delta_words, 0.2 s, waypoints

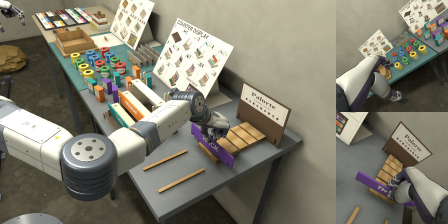R 144 592 658, 4 100 2, 86 -4 52, 0, tips 15 38 124, 24 53 126, 7 54 125, -10 40 60, -21 39 54. L -699 391 1187, 15 98 9, -84 18 -51, 76, tips 15 -1 125, 24 -92 125, 6 -92 125, -10 -40 66, -21 -39 59. Base. Camera 664, 0 59 81, 100 0 0

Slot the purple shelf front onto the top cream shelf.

R up 12 close 1t501513496i498492497m499495497r500501497l500501498 L right 0 close 1t500500499i500500500m500500500r500500500l500500500 B500500500
